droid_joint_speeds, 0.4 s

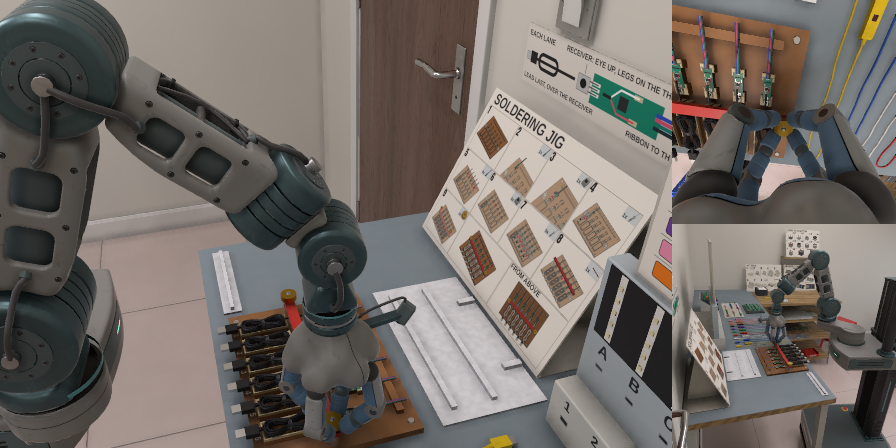R joints 45 -50 12 128 0 40 119, 478 -93 854, 0 0 -100, -42 -91 0, 18, tips 0 -19 157, 18 0 157, 0 19 157, -19 0 157. Torso joints 552. Base. Camera 454 -601 1459, 5 84 -53, 100 -7 -2

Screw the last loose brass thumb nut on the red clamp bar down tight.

[-0.04, 0.06, -0.02, 0.02, 0.00, -0.01, 0.32, 0.89, 0.000, -0.040, 0.018, 0.054, 0.000, 0.030, 0.000, 0.059, 0.031, -0.059, 0.000, 0.030, 0.000, 0.000, 0.000, 0.000]
